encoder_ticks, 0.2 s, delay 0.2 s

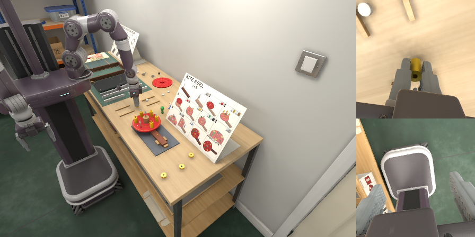R joints -17 16 33 116 0 14 17, 334 -103 100, 0 0 -100, 0 -100 0, 94. L joints 56 20 47 105 -2 7 6, 221 432 39, 0 1 -100, 87 -49 0, 17. Torso joints 725. Base. Camera 1203 44 755, -62 46 -64, 59 81 0
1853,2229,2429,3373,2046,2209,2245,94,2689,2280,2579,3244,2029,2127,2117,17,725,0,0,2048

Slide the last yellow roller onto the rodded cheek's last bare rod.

1852,2230,2429,3372,2046,2210,2245,94,2605,2167,2494,3297,2047,2275,2110,0,725,0,0,2048
